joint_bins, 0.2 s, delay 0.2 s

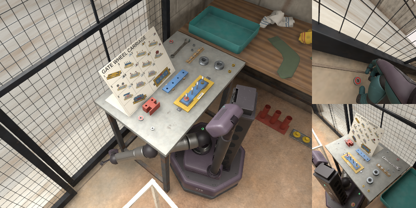R joints -33 86 -24 45 -17 43 92, 719 171 46, 0 0 -100, 68 -73 0, 23, tips 16 21 107, 16 73 107, 7 44 74, -10 40 66, -21 39 60. Torso joints 27. Base. Camera 35 778 1883, 23 -54 -81, -95 -32 -6

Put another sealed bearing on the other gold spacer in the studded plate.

128 129 128 127 128 128 128 61 128 128 128 128 128 128 128 128 128 128 128 128 128 128 128 128 128 128 128
